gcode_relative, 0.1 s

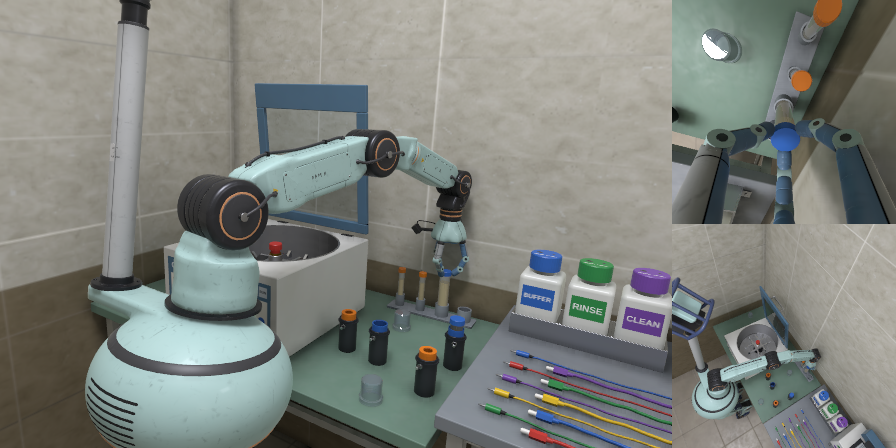R 655 -171 854, 1 0 -100, 99 -16 1, 29, tips 0 -21 146, 20 12 146, -20 12 146. Base. Camera -601 -596 1296, 82 52 -24, 54 -84 4

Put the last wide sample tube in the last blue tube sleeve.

G91 G1 X-4.7 Y0.3 Z15.4 A0.0 B0.0 C0.0 S13.9
M100 (index) -0.4 -1.2 -1.4
